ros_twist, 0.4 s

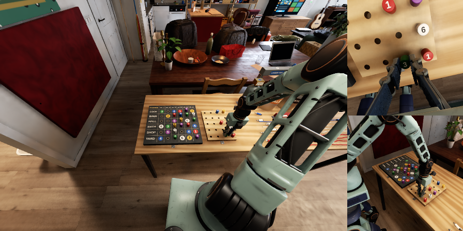R 445 -164 863, 0 0 -100, 15 -99 0, 21. Base. Camera -3 144 1535, 64 8 -77, 12 -99 0

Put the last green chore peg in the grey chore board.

twist: {linear: {x: 0.002, y: 0.115, z: 0.102}, angular: {x: 0.00, y: 0.00, z: 0.00}}
gripper: {position: 0.012}
cmd_vel: {linear: {x: 0.000, y: 0.000}, angular: {z: 0.000}}
